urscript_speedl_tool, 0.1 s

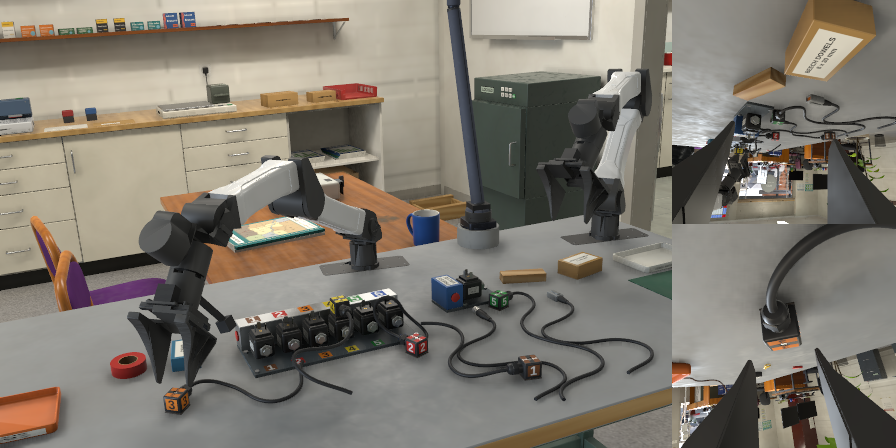R -268 503 921, -20 72 -66, 95 0 -30, 48. L 475 438 1412, -50 70 -51, 64 -10 -76, 75. Camera 551, -2 29 96, 100 6 0

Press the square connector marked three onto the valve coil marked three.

speedl(in_tool([-0.002, 0.000, 0.068, 0.05, -0.11, 0.05]), a=5) # right
rq_move(91) # right
speedl(in_tool([0.000, 0.000, 0.000, 0.00, 0.00, 0.00]), a=5) # left
rq_move(0) # left
